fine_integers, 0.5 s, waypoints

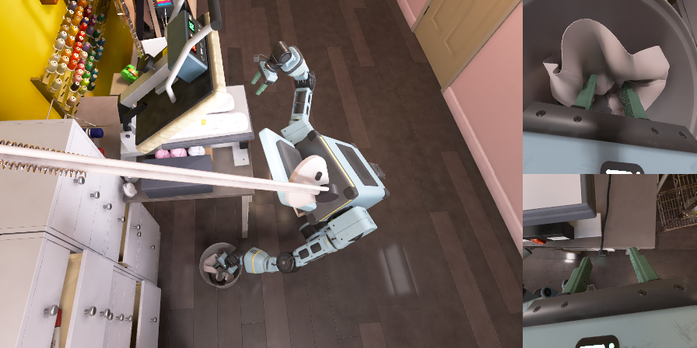R 257 -514 917, 52 -7 -85, -13 -99 0, 62. L 730 67 205, 55 -5 -83, 33 -90 28, 40. Camera 727 413 1986, -24 -40 -88, -90 42 5
25671,-51361,91669,29843,-1869,8429,6201,73033,6703,20502,27787,6110,8238,4002

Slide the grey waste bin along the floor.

25656,-51354,91680,29840,-1870,8432,6201,71585,9773,31395,28044,1513,8221,5217
